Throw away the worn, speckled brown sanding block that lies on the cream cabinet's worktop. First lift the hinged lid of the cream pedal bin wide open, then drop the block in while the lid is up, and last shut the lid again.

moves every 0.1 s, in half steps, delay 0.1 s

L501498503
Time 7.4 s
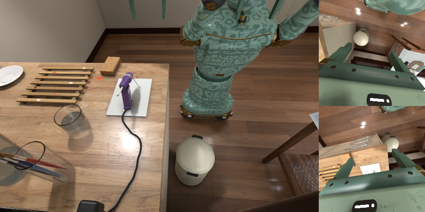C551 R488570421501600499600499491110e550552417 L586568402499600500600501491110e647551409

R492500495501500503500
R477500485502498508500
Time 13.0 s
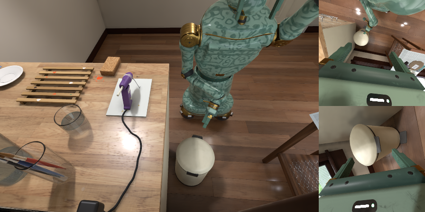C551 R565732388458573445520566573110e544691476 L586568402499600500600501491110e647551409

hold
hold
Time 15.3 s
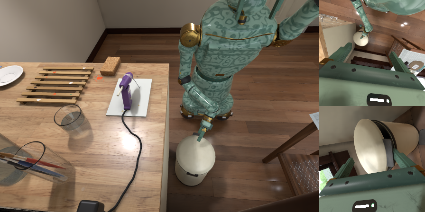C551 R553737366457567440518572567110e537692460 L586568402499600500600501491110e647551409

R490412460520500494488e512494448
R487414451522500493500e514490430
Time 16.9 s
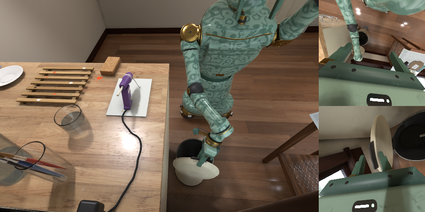C551 R538694312463585464523546585040e544662403 L586568402499600500600501491110e647551409

R494498477
R496500488
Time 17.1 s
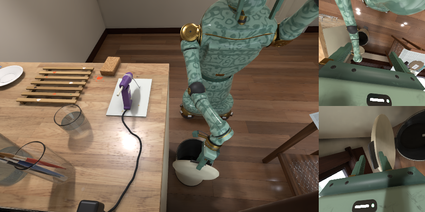C551 R537694309463585463523547585040e545659400 L586568402499600500600501491110e647551409

R499500497
hold
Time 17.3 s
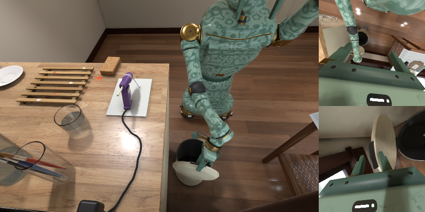C551 R537694308463585463523547585040e545657399 L586568402499600500600501491110e647551409

R500498500500500500500
hold
hold
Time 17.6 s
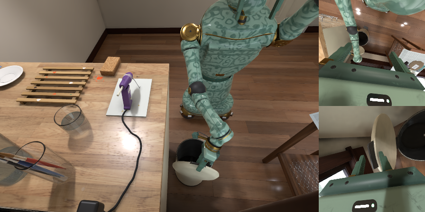C551 R537694308463585463523547585040e545657399 L586568402499600500600501491110e647551409

R503480507
R504458512499500502505
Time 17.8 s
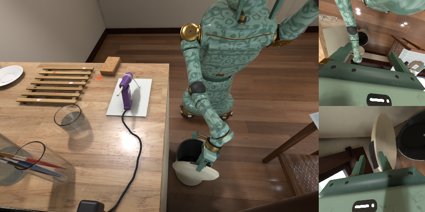C551 R537694308463585463523547585040e545657399 L586568402499600500600501491110e647551409

R507430519495500504500e486506503
R510410521491502506508e483504501
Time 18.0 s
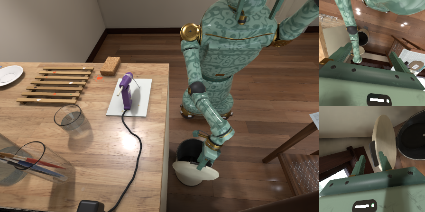C551 R538689309463585463523547585044e545657399 L586568402499600500600501491110e647551409

R509396523485508509500e487500498
R507392522478514512508e492496497
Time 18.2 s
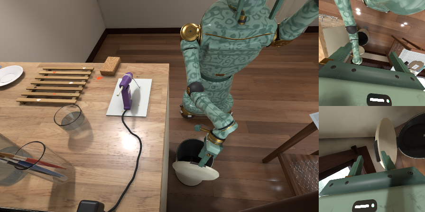C551 R539680311461583460522551583052e543658400 L586568402499600500600501491110e647551409

R501394520472518513500e493492496
R494396520470520514507e492490495
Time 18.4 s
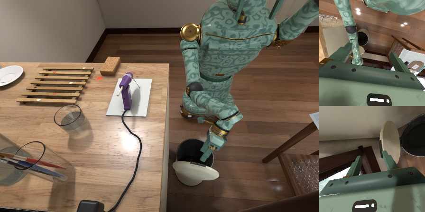C551 R540669313456578455524558578060e542658400 L586568402499600500600501491110e647551409

R486400522471522512500e489490491
R479400525471522512507e489488491
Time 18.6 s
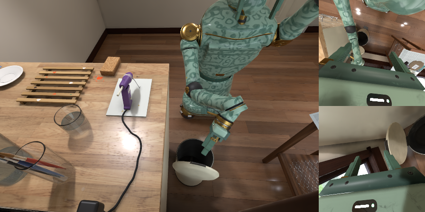C551 R539658316449570450526568569067e541657399 L586568402499600500600501491110e647551408

R473398528470522509500e504492493
R465394532470522506507e518492498
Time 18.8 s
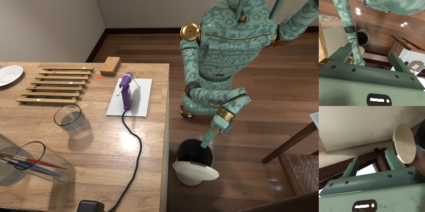C551 R537648318443563447529576559074e540656398 L586568402499600500600501491110e647551409

R458396535471522505500
R454398534472522503506e517484492
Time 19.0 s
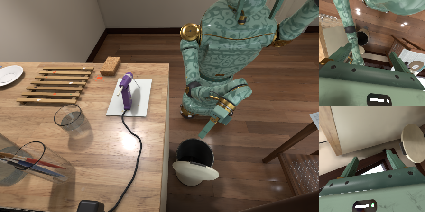C551 R533636322437555445531582547081e541656398 L586568402499600500600501491110e647551409

R449400538476522501500
R447402542477520499506
